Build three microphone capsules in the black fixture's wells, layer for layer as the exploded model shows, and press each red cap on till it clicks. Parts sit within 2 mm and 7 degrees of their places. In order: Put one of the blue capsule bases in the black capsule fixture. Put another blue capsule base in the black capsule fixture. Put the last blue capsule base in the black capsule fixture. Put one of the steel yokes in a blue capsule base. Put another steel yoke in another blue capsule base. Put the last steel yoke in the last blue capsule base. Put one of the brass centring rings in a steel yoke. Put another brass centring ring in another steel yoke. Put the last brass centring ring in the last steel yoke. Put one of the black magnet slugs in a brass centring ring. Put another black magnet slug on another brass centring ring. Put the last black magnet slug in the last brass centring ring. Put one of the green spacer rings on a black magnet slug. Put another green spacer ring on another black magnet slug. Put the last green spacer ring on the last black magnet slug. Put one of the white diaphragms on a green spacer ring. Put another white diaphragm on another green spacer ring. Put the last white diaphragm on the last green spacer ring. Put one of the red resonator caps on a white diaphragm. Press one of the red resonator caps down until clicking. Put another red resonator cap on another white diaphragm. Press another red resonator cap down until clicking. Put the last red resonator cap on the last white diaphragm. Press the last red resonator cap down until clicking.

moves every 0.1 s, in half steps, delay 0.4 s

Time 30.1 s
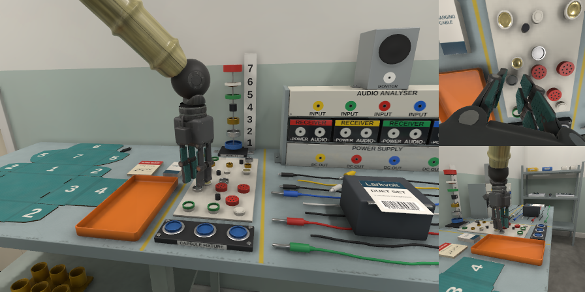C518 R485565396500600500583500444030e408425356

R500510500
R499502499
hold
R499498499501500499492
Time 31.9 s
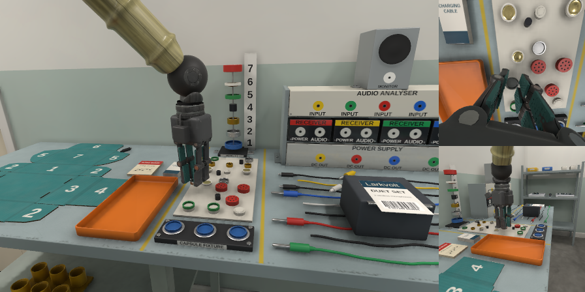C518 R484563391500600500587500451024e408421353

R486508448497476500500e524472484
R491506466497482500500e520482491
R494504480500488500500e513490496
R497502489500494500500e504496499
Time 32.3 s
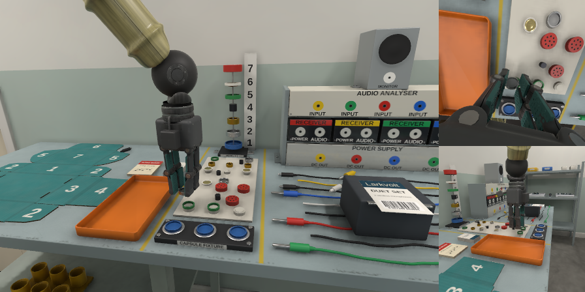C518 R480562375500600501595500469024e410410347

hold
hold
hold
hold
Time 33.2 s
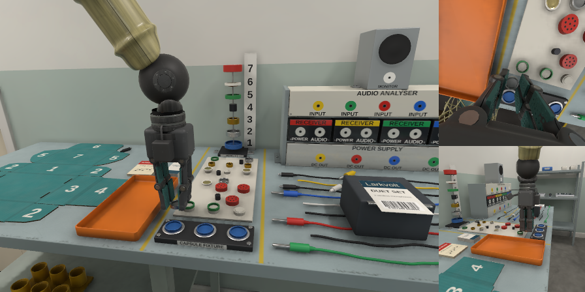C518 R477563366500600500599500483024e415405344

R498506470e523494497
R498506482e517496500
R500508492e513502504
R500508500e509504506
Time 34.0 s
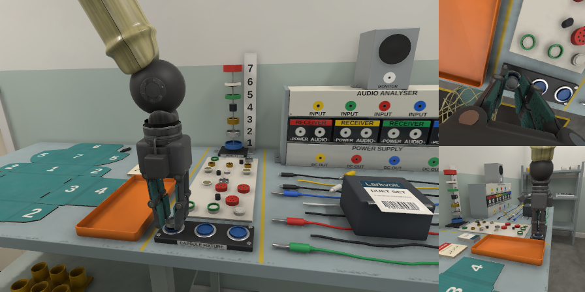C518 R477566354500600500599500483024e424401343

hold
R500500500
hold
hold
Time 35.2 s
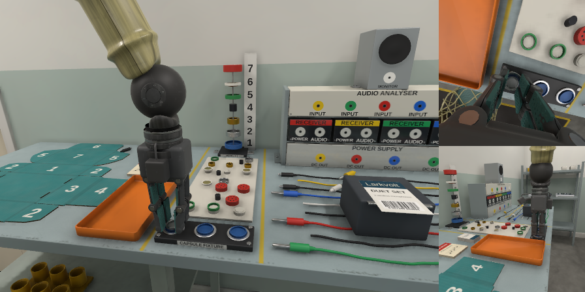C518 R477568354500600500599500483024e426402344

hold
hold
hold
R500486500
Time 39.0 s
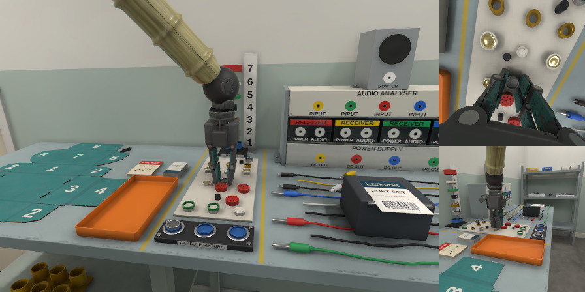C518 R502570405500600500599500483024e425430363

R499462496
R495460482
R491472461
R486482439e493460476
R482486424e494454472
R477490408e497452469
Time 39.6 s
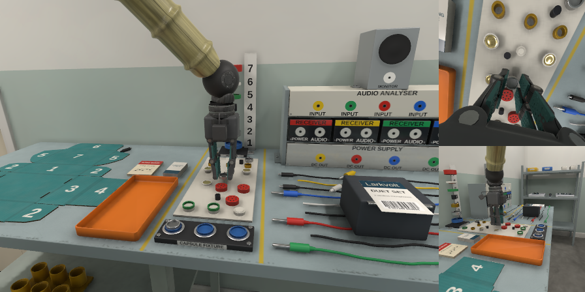C518 R502565405500600500599500483024e425427361

R476496401e502452469
R478502404e511458472
R481506413e515464476
R485508430e517474483
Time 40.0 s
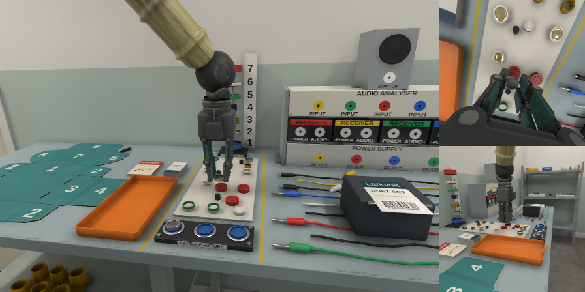C518 R499562391500600500599500483024e423418356

R486508445e517480488
R491506463
R495504479
R498502490
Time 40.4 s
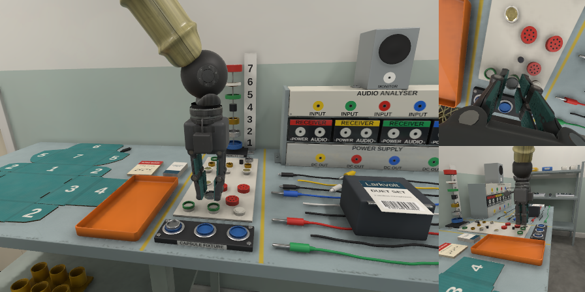C518 R494562371500600500599500483024e426408349

hold
hold
hold
hold
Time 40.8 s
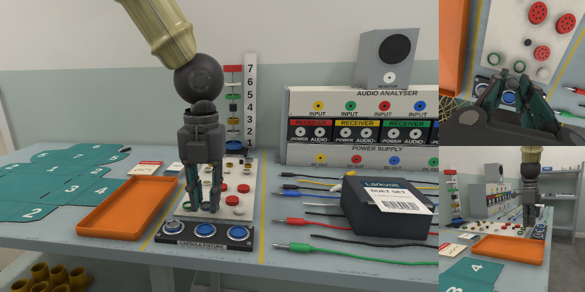C518 R493564364500600500599500483024e429405347

R500500486
R498500470
R498502459e528482488
R499504455e535480487
R499506460e532486490
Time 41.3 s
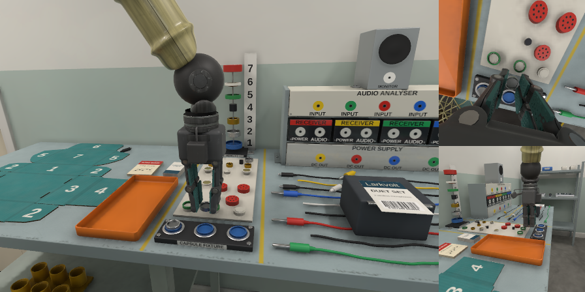C518 R493564363500600500599500483024e429405347

R501506470e528490494
R500506483e518496498
R500508492e513500501
R500508497e509504503
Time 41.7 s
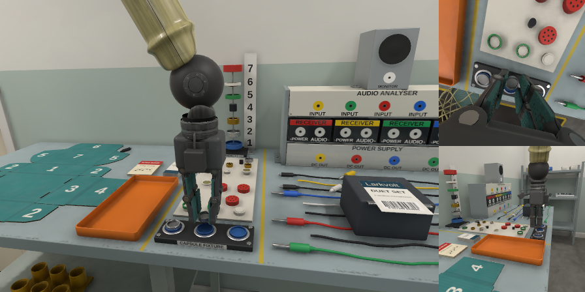C518 R492565355500600500599500483024e435402345

R500506500e506502503
R499504501
R497504500
hold
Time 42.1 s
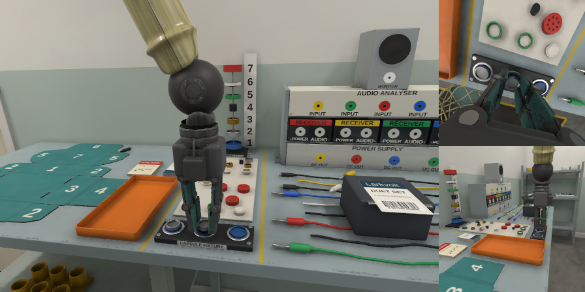C518 R492566351500600500599500483024e440401344

R500502500
hold
hold
R499498499500500500505
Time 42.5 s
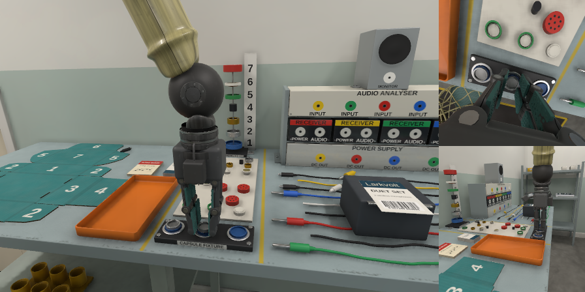C518 R492568352500600500599500483024e441401345

hold
hold
hold
R500500500
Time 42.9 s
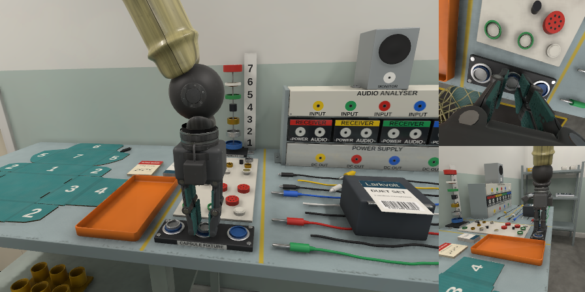C518 R492568352500600500599500483024e441402345

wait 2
R500486500
R500472503
R503472517500498500500
R511478535500496500500e468506505
R518488559500496500500e469520515
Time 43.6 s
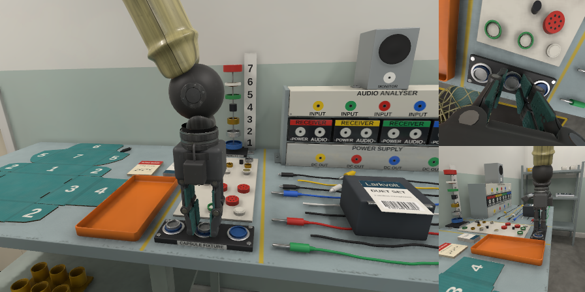C518 R492568352500600500599500483029e441402345

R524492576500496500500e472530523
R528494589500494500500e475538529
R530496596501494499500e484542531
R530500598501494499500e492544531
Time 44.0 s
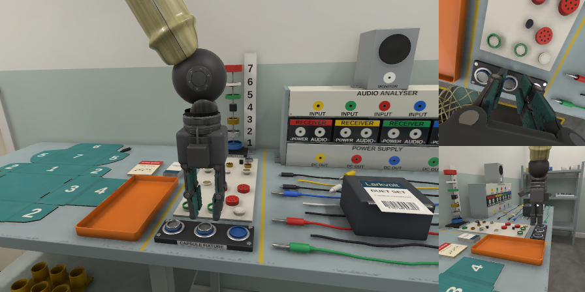C518 R494562357500600500599500485029e434401344

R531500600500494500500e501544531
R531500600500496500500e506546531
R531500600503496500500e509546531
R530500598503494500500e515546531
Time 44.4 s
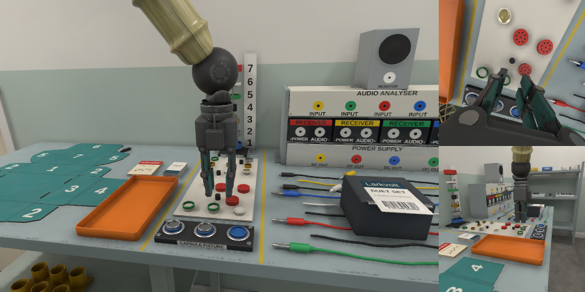C518 R500561377500600500599500489029e428409350

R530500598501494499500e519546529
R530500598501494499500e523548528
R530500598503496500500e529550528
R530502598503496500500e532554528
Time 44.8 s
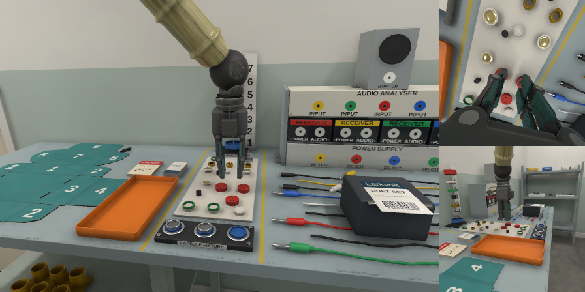C518 R507561399500600499600500493029e429420358

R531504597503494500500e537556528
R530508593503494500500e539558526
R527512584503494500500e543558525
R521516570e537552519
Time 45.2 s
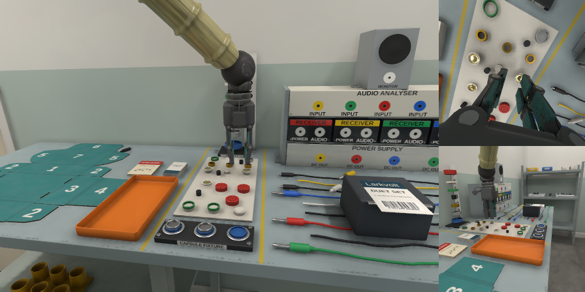C518 R514561420500600499600500497029e433431364

R516514552501496499500e533542515
R509510534501496499500e521528510
R506506520503496500500e513516504
R503502508
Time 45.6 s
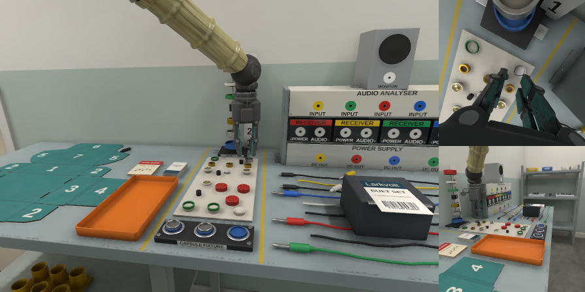C518 R520563440500600499600500501029e441444370

hold
hold
hold
hold
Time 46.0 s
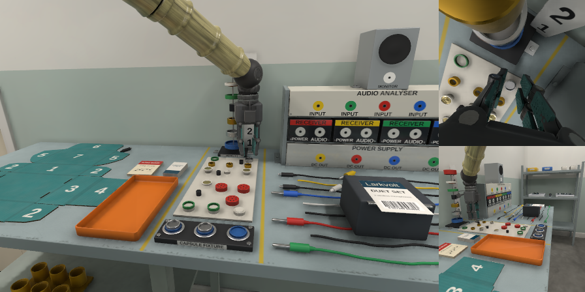C518 R523566446500600499600500504029e446451372

hold
hold
R499498499
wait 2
R499506499
R499516499
R499518499
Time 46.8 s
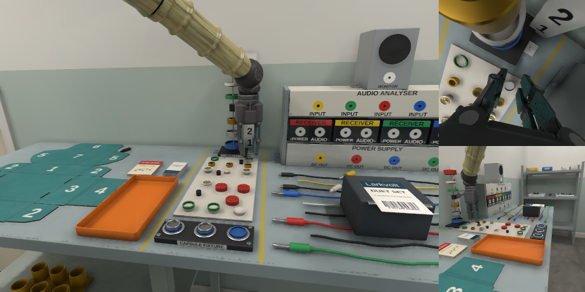C518 R523566447500600500600500504029e446452372

R499514499
R499508499
hold
hold
R500500500500500500495
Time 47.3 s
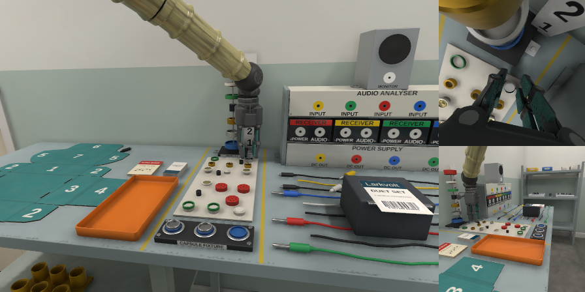C518 R523568447500600500600500504029e446453373

hold
hold
R499498499
hold
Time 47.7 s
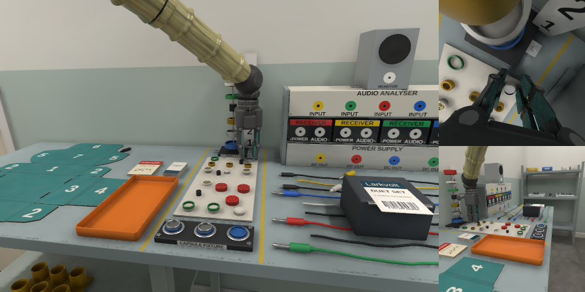C518 R523570447500600500600500504029e446454373

hold
R499478499
R499462496
R495460482500502500500
R492470462500506500500e484458488
R489480439500506500500e477448483
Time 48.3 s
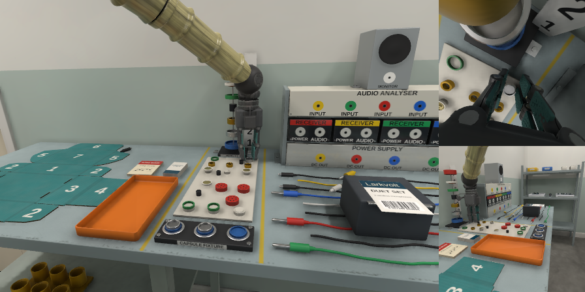C518 R523570447500600500600500504026e446454373

R486484422500506500500e473442479
R483488408500506500500e471442478
R483492403499506499500e473446476
R483496400497506500500
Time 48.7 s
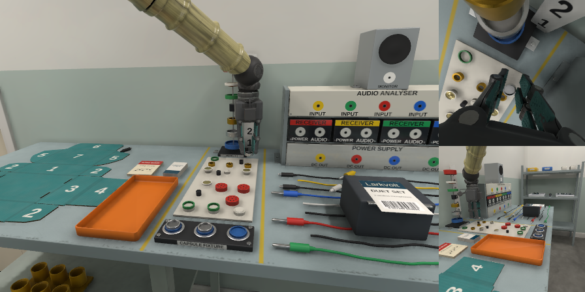C518 R522563443500600500600500502026e444447371

R481498398499506501500
R483498397499506501500e485450475
R484496398499506499500e490450473
R483496400499506499500e492454473
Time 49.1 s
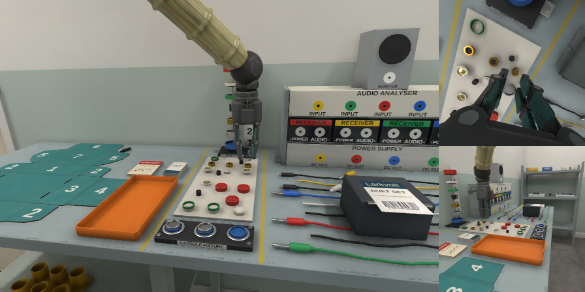C518 R519561424500600501600500497026e438434366

R480498400497506500500e498456473
R481500398499506501500
R483502400499506501500
R484504407497506500500e511466477
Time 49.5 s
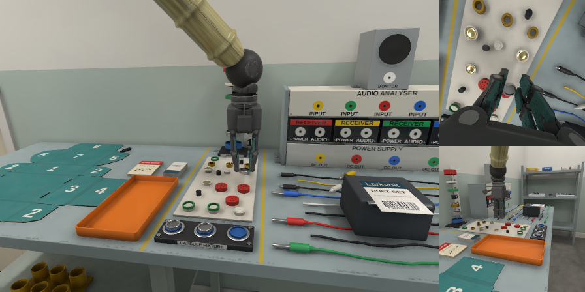C518 R515561402500600501600500493026e435423360

R484506415499506499500
R487508430500506500500
R492508445499506501500
R494506466
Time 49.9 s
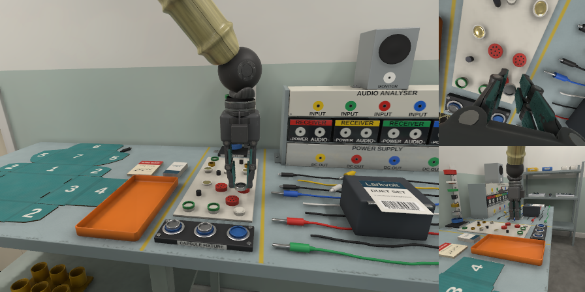C518 R511561380500600501599500489026e436413354

R495504479499502499500
hold
hold
hold
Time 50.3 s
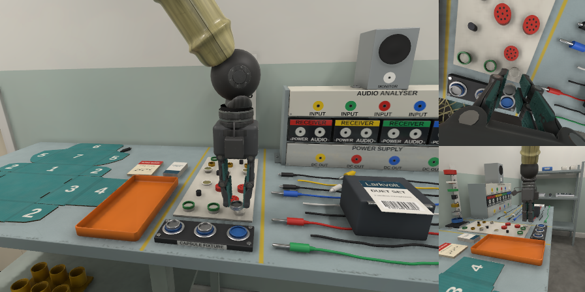C518 R508563365500600501599500484026e440407350

hold
hold
R498500487e511494494
R501500476e521488490
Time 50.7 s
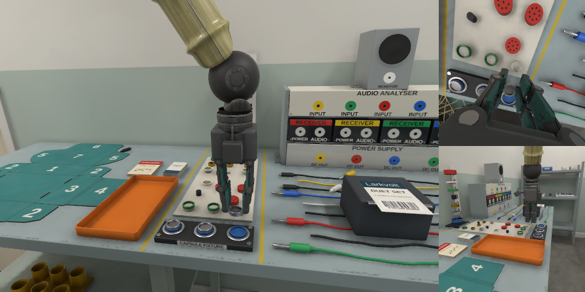C518 R508563362500600500599500483026e441406349

R502502469e525488488
R502504466499502501500e527488490
R499506469e525492494
R500506477500500500500e521494495
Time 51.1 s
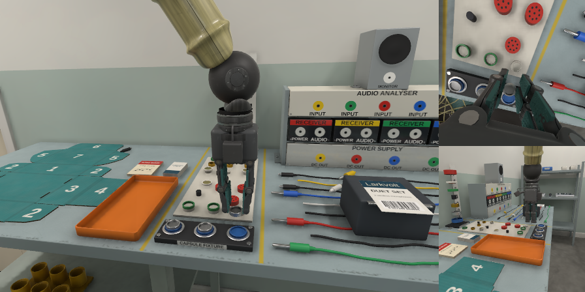C518 R508564361500600500599500483026e441406349

R501508487e516500498
R501508493e510504501
R500506497e506504503
R499506499e506504503
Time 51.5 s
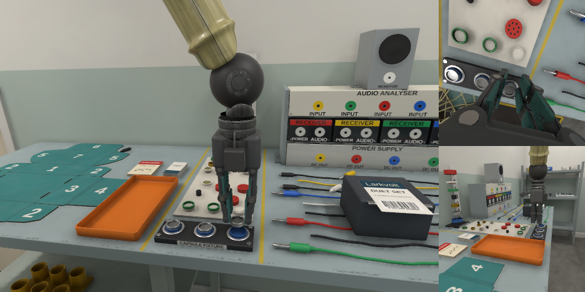C518 R508565354500600500598500482026e447403347

R497508500e507504504
R499506501e507504504
R500504500e504502501
Re503502500
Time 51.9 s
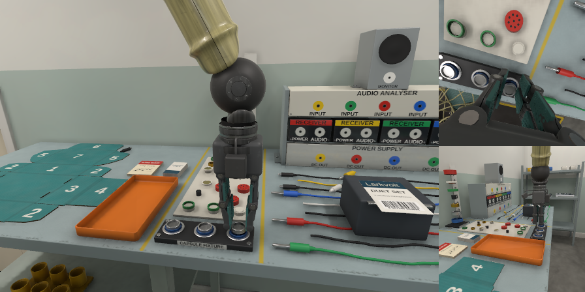C518 R509566353500600500598500483026e450404347

hold
hold
R500498500500500500504
hold
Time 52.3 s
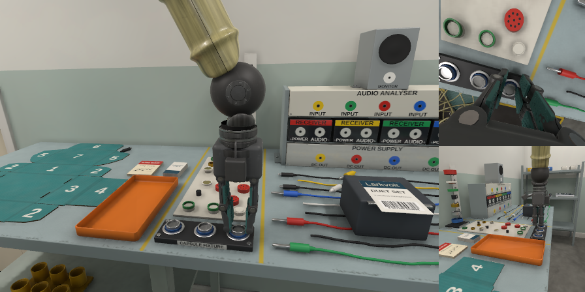C518 R509568353500600500598500483026e451404347

hold
hold
hold
hold
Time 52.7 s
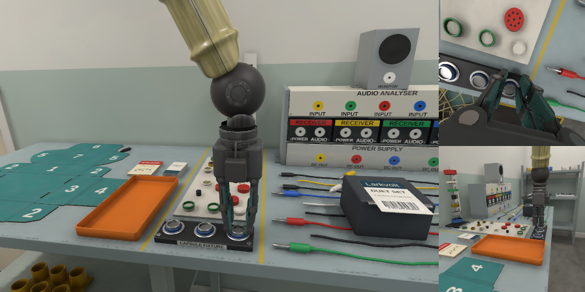C518 R509568353500600500598500483028e451404347

R497486500
R497474503500500500496
R497472517
R499478538500498500500
R498486565e455518515
R497490586500498500500e454528522
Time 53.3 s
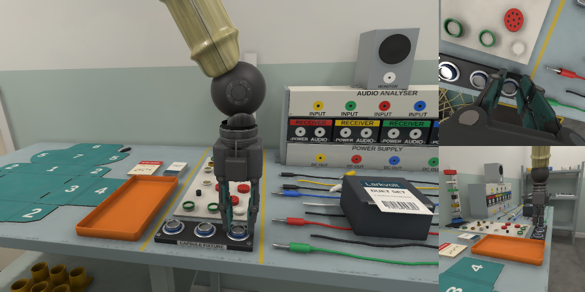C518 R509567353500600500598500483030e450404347

R496494596500498500500e454538528
R496496605501496499500e458544529
R496500608e468544527
R498500609501498501500e475546529
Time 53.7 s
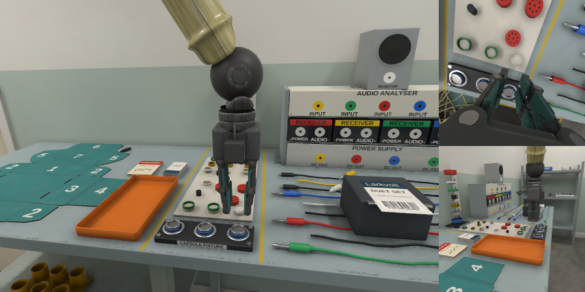C518 R508562361500600500599500483026e441405348

R498500609501498501500e484548529
R496500608e486546526
R496502608501498499500e492548526
R498504606503496500500
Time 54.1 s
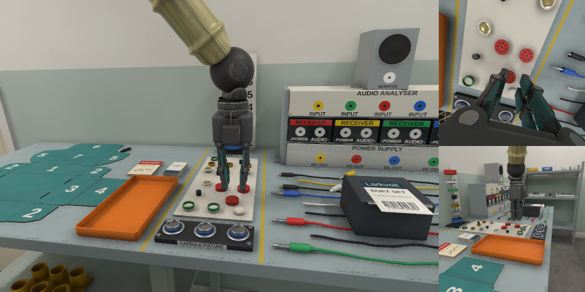C518 R508561383500600499599500485026e431415354

R498508600
R497514592503498500500e509550525
R499516576e512546522
R500514558501498499500e512536517
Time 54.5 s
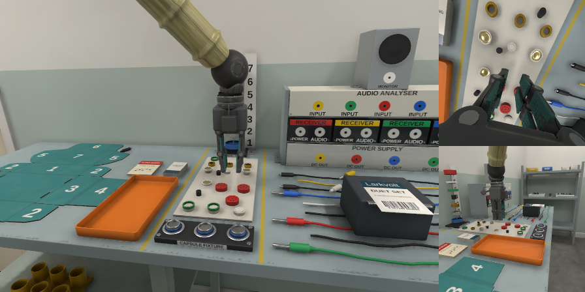C518 R507561407500600499599500487026e428426361

R499510538e510522510
R499506521501498501500e506514506
R500502508e503506503
Re503500500
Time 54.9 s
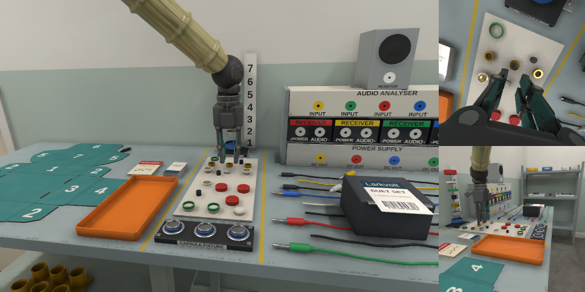C518 R507564427500600499599500489026e428437366

hold
hold
R499498499
hold
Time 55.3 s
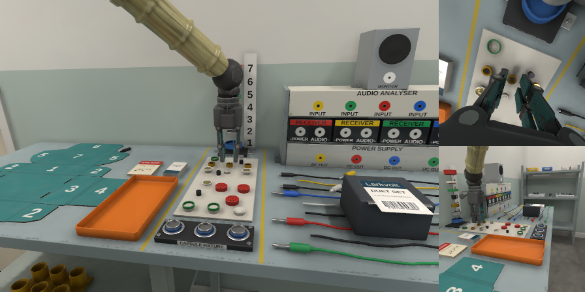C518 R507565433500600499599500490026e430441368

hold
R499508499501500499497
R500516500
R500518500
R500514500
R499508499
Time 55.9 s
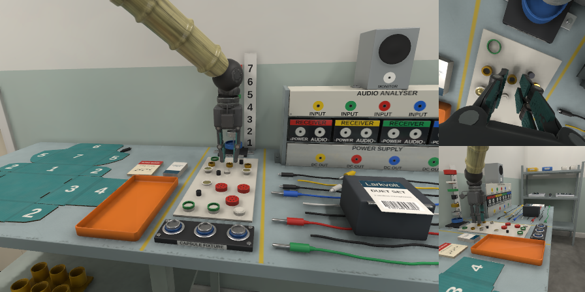C518 R507566433500600500599500490026e430441368

R499502499
hold
R500498500500500500493
hold
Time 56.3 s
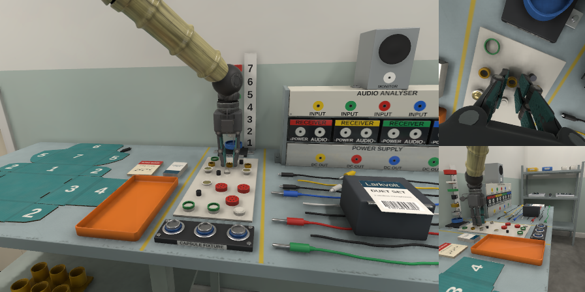C518 R507569433500600500599500490023e430444369

hold
hold
hold
hold
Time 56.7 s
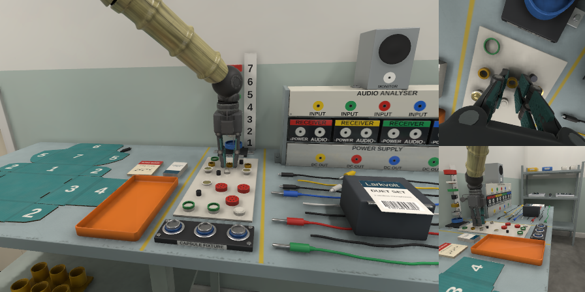C518 R507570433500600500599500490021e430444369

R499480499
R499462496
R491460483500502500500e491466486
R484472465
R476482447500502500500
R469488431
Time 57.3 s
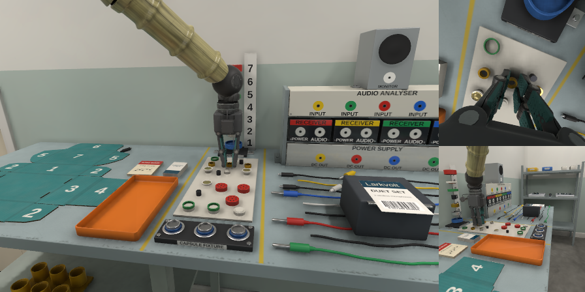C518 R507568433500600500599500490018e430443369

R462490419500502500500e464450471
R460492412e468448469
R460494409497502500500e470452468
R460498409497504500500
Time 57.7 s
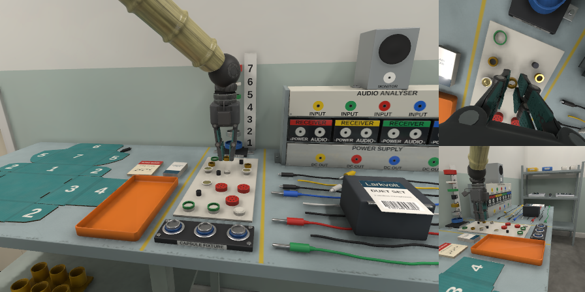C518 R504562426500600500599500489018e426435365

R459500410
R460500409e478456468
R460498409499502501500e484456468
R462500410e485460469
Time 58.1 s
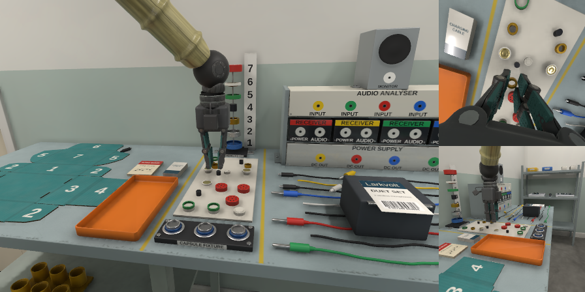C518 R496561407500600501599500487018e419424358

R462502416500502500500e490464470
R465504424499502499500e495468473
R472502437497504500500e498476479
R478504451e500484486
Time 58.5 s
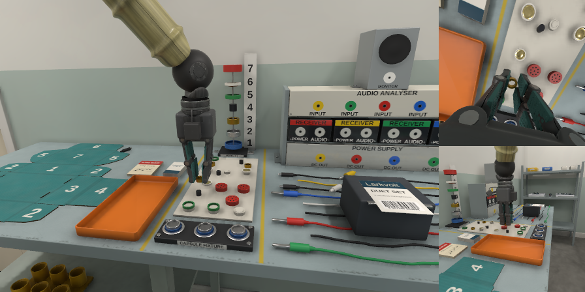C518 R487561388500600501599500485018e414414351

R487504468e500490492
R491502480e500496497
Re499498499
R497500497
